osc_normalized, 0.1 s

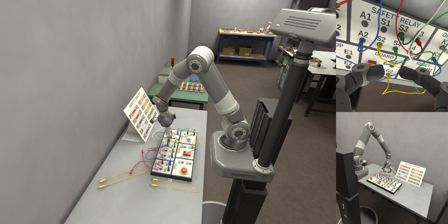R 415 -196 1021, -21 -11 -97, 21 -98 6, 23, tips 0 -24 158, 30 125 157, 0 22 160, -30 124 157. Base. Camera 303 886 1844, 10 -85 -51, -99 -13 2

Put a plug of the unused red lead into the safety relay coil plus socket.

[0.066, 0.014, -0.003, -0.009, 0.006, 0.114, 0.70, 0.000, 0.000, 0.000, 0.000, 0.000, 0.000, 0.000, 0.000, 0.000, 0.000, 0.000, 0.000, 0.000, 0.000, 0.000]
